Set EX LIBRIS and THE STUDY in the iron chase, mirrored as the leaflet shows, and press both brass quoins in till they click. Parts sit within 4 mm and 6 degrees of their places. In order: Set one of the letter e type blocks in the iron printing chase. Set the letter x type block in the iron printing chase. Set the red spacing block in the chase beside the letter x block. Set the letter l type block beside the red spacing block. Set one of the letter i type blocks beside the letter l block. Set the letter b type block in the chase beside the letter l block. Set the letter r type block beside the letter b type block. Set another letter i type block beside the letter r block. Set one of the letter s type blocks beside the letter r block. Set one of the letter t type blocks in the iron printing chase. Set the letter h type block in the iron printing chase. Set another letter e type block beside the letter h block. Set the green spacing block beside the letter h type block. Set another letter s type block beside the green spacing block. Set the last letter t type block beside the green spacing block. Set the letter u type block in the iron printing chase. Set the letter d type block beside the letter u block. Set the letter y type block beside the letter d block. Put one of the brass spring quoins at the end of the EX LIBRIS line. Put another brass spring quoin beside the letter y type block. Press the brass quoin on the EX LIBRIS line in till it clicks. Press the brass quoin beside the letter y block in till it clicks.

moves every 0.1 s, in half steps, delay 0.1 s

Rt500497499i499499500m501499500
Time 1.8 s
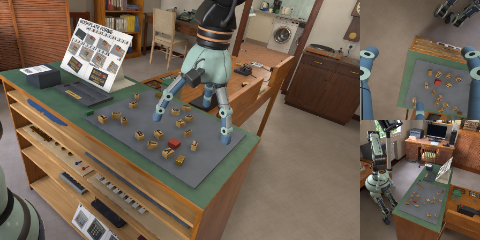C531 R517560359500600500437500577142t500418647i571541647m429541647e433481342

Rt500484491i495497501m505497501
Rt500475484i481489506m519489506
Rt500477483i481489505m519489505
Rt500486488i481489504m519489504
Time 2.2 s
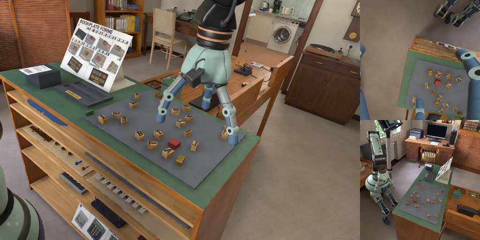C531 R517560359500600500436500577142t500398635i560534650m440534650e433481342

Rt500494494i484491501m516491501
Ri487493500m513493500
Ri491495499m509495499
Ri493496498m507496498
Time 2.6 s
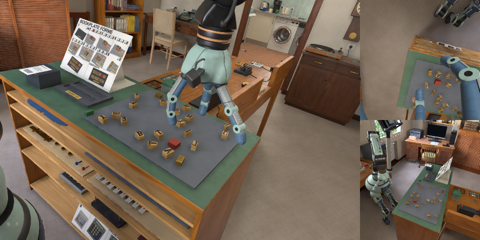C531 R517560359500600500436500577122t500389626i542524652m458524652e433481342

Ri494497498m506497498
Ri494497498m506497498
Ri494497497m506497497
Ri495497497m505497497
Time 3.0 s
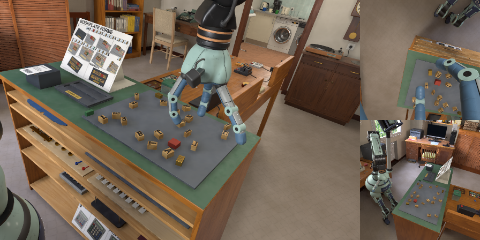C531 R517560359500600500436500577109t500389626i533519650m467519650e433481342

Ri496498498m504498498
R492508512500504500500i498499499m502499499
R480518531500510500500
R466532558500520500500
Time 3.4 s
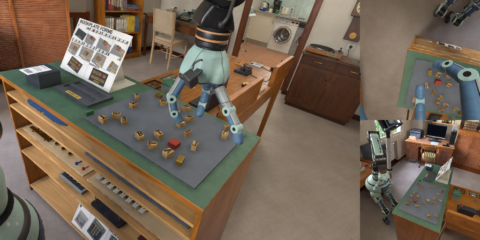C531 R516561361500600500438500579102t500389626i528516647m472516647e433481342

R451546581500534500500
R442554594500544500500
R439556600500552500500
R437558601503560500500
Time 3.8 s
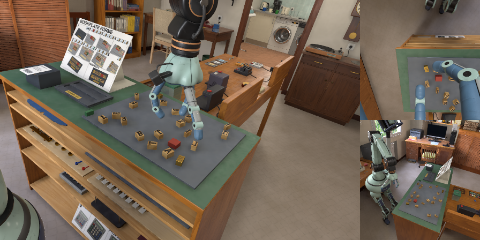C531 R505571379500600499462501593101t500389626i528516647m472516647e431480344

R437560601503564500500
R437560601503566500500
R439558603503568500500
R437558601501570501500
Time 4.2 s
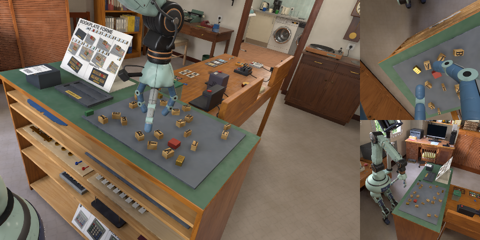C531 R491584401501600499510501599101t500389626i528516647m472516647e433482349

R439558603501570501500
R439560603503570500500
R439560603503568500500
R439558603503564500500
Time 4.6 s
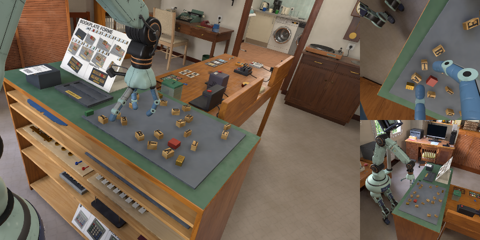C531 R478597423500600499560501580101t500389626i528516647m472516647e437486361

R439558600503558500500
R439558600503552500500
R442558597503544500500
R453546579503532500500
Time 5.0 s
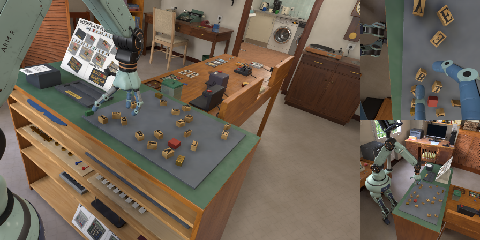C531 R464610445501600499587500549101t500389626i528516647m472516647e439495379

R469532555503520500500
R483518532503510500500
hold
R501502501501502501500
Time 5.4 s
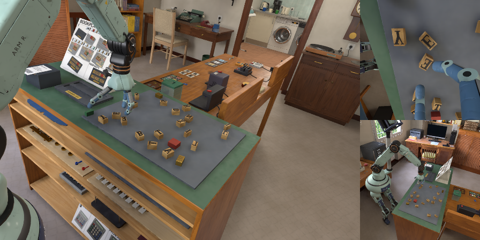C531 R458616456501600499593500536101t500389626i528516647m472516647e438502389

R501500499
R500500500
R499510501
R497524503
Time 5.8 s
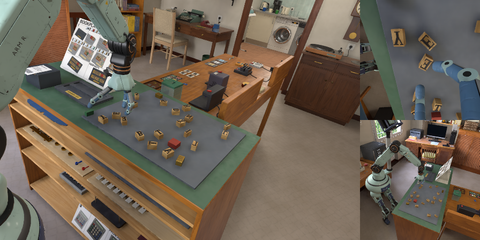C531 R458616456500600500593500536101t500389626i528516647m472516647e438502389

R496538504
R494548505
R496544504
R499530501
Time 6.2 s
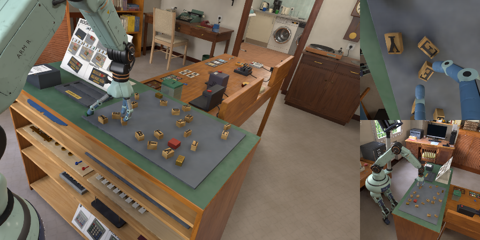C531 R457625457500600499593500536101t500389626i528516647m472516647e439505393

R501516499
R501506499
hold
hold
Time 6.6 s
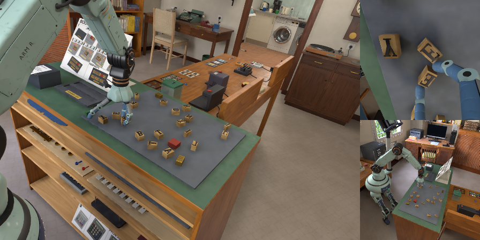C531 R457628457500600500593500536101t500389626i528516647m472516647e440508395

Ri496497500m504497500
hold
Ri496497500m504497500
Ri496498500m504498500
Ri496498499m504498499
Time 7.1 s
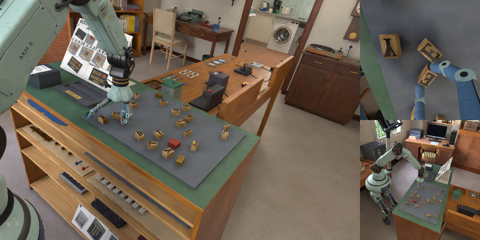C531 R457628457500600500593500536095t500389626i524514647m476514647e440507395

Ri494498499m506498499
Ri493497498m507498498
Ri493498498m507498498
Ri492499498m508499498
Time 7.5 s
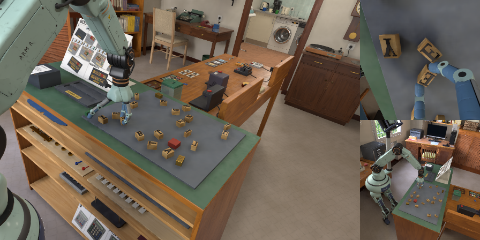C531 R457628457500600500593500536093t500389626i523512647m477512647e440507395

Ri492500498
Ri492501498m508500498
hold
R500498500
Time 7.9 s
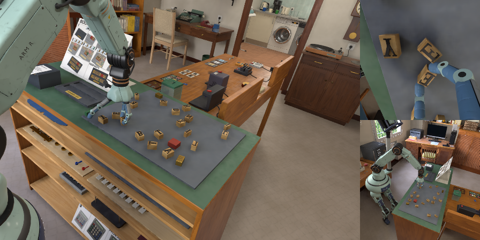C531 R457628457500600500593500536093t500389626i523512647m477513647e440507395

R500480500
R502462493500502500500
R509450465500508500500
R519450435500516500500
